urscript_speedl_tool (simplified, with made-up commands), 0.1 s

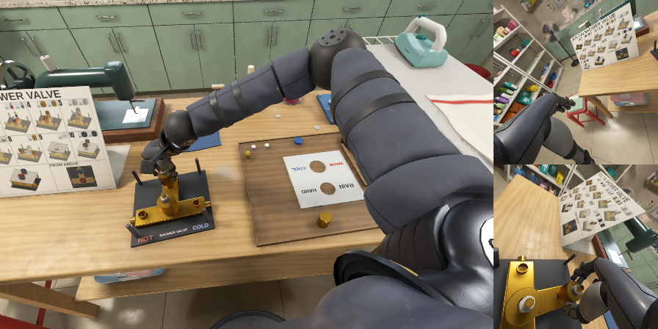R -231 508 392, 1 100 1, -90 0 44, 42, tips 15 18 124, 24 75 125, 6 75 126, -10 41 64, -22 39 58. L -524 281 -102, 0 100 0, 65 0 -76, 96, tips 15 12 123, 21 -106 124, 4 -106 125, -13 -107 122, -28 -104 102. Base. Head -30 50. Camera 595, 0 77 64, 100 0 0

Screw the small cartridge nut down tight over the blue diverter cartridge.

right: speedl(in_tool([0.000, 0.000, 0.000, 0.02, -0.04, -0.97]), a=5)
right: rq_move(143)
right: set_thumb([0.000, 0.000, 0.000])
right: set_index([0.000, 0.000, 0.000])
right: set_middle([0.000, 0.000, 0.000])
right: set_ring([0.000, 0.000, 0.000])
right: set_little([0.003, 0.000, 0.009])
left: speedl(in_tool([0.000, 0.000, 0.000, 0.00, 0.00, 0.00]), a=5)
left: rq_move(0)
left: set_thumb([0.000, 0.000, 0.000])
left: set_index([0.000, 0.000, 0.000])
left: set_middle([0.000, 0.000, 0.000])
left: set_ring([0.000, 0.000, 0.000])
left: set_little([0.000, 0.000, 0.000])
set_base([0.000, 0.000, 0.00])
set_head([0.00, 0.00])
